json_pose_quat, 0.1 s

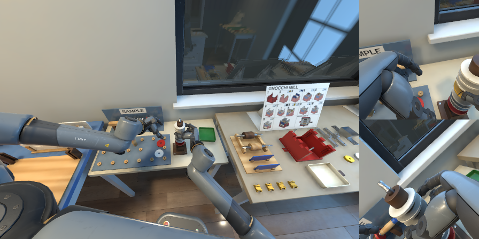R 526 62 200, 44 84 -33, 86 -50 -13, 35, tips 17 9 123, 26 77 125, 6 44 75, -13 40 66. L 502 172 208, 13 -48 -87, -93 -37 7, 49, tips 17 -1 123, 28 -91 125, 6 -44 75, -13 -40 67. Head 8 47. Camera 129 12 715, 67 10 -73, 15 -99 0
{"right": {"position": [0.526, 0.062, 0.200], "rotation": [0.332, -0.724, -0.376, -0.473], "gripper": 0.035, "thumb": [0.017, 0.009, 0.123], "index": [0.026, 0.077, 0.125], "middle": [0.006, 0.044, 0.075], "ring": [-0.013, 0.040, 0.066]}, "left": {"position": [0.502, 0.172, 0.208], "rotation": [0.171, 0.804, -0.535, 0.195], "gripper": 0.049, "thumb": [0.017, -0.001, 0.123], "index": [0.028, -0.091, 0.125], "middle": [0.006, -0.044, 0.075], "ring": [-0.013, -0.040, 0.067]}, "head": [0.148, 0.822]}

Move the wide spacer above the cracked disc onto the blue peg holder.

{"right": {"gripper": 0.017, "thumb": [0.019, 0.035, 0.120], "index": [0.025, 0.057, 0.121], "middle": [0.006, 0.044, 0.072], "ring": [-0.013, 0.040, 0.063]}, "left": {"gripper": 0.050, "index": [0.027, -0.091, 0.125]}}
